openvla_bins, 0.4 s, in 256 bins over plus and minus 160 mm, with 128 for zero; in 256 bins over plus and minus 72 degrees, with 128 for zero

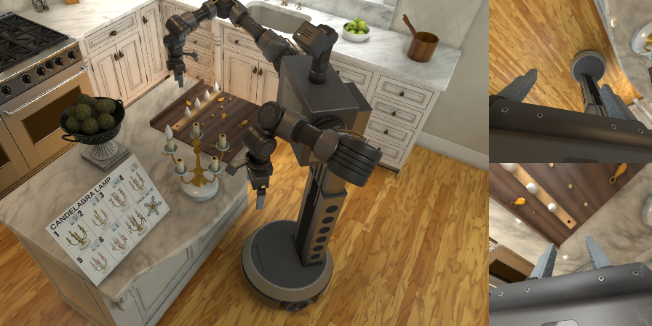R -312 -387 1777, -4 69 72, 44 66 -61, 52. L 32 85 1161, -4 69 73, -21 -71 67, 110. Base. Camera 1341, 4 -69 -73

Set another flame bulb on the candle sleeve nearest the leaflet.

132 153 201 128 124 124 127 128 128 128 128 128 128 255 128 128 128
